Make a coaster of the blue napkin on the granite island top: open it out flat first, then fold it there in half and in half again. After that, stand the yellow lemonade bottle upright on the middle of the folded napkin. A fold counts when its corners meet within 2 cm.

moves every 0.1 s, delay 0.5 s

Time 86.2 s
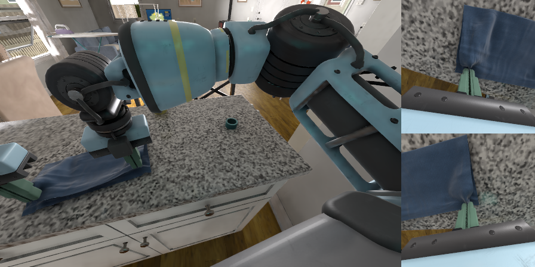C543 R461577300500600500592500539002e537515308 L411577279500600500592500538002e367530216

R487465527512490507500 L485466531504502501500e508487515
R486462530512490508500 L484463533504503502500e510484517
R486462531511490508500 L485462533504503502500e512483519
R487461530512490507500 L486462533504502502500e514483521
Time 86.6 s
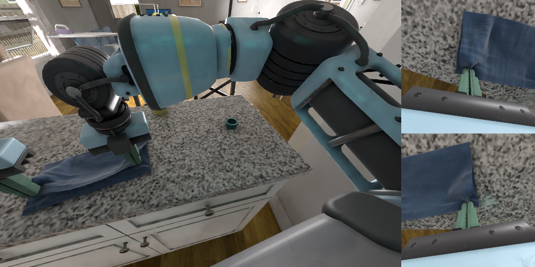C543 R459570305494599509589501546002e538512307 L408571285499600503593500537002e368528218

R488462529512491507500 L487463532504502502500e515484520
R490462527512494509500 L489463529507502503500e513485514
R491461526512498510500 L491461527510501504500e512484510
R492458523512500510500 L492458525512500504500
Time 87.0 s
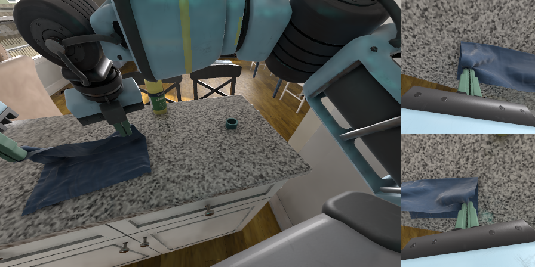C543 R453554318481595524581501559002e539507305 L401555299498600508594500533002e372521225

R493457522512500510500 L492458523512500504500
R493456522512500510500 L492457522512500504500
R493456522512500510500 L492456523511500504500
R493458521512500510500 L493458523511500504500e516482508
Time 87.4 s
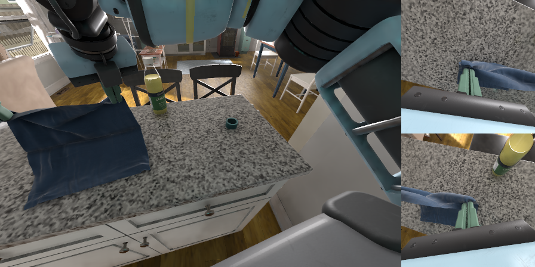C543 R449539328469588537576500565002e542502303 L397540310494598517595500532002e378514232

R492461522512500510500e501499500 L493461524512500504500e516483507
R492467524512499510500 L492467524512500504500
R491473526511500510500 L491473526512500504500
R491480528511500510500 L490480528512500504500
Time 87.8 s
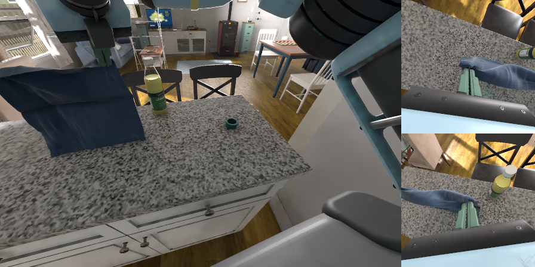C543 R445518339456572553576500565002e543498301 L393519321488593535595500532002e384507236

R490489529512500510500 L489488530512500504500
R489501535512500510500 L488501535512500504500
R489512535509500508500 L488512536510499503500
R493523519502500502500 L493523520501500500500e501509508
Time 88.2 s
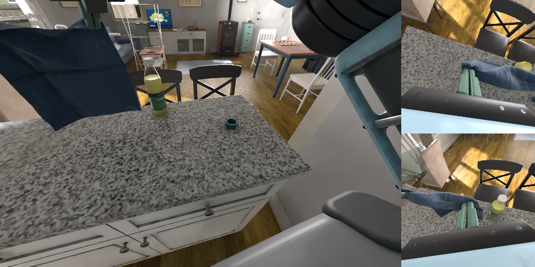C543 R442506348447557562576500565002e543498301 L390507331484586549595500531002e390502240

R500528499495500495500 L500529499491500497500
R505531485491500492500 L505531484486500495500
R506532480489500491500 L507533479484500495500
R506534480487501490500 L507534479486500496500
